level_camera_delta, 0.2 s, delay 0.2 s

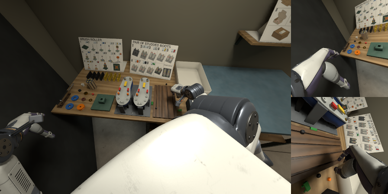R 227 586 437, 25 94 22, -63 -2 77, 13, tips 15 27 124, 15 67 126, 6 43 74, -10 40 66, -22 39 60. L -437 419 146, -4 98 20, 69 18 -70, 96, tips 15 12 123, 21 -106 124, 4 -106 125, -13 -107 122, -28 -104 102. Base. Head -40 54. Camera 672, 0 81 58, 100 0 0

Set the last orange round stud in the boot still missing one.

R569538505499500498499i500501500m500500500r500500499l501501499 L500500500500500500500 B500500500
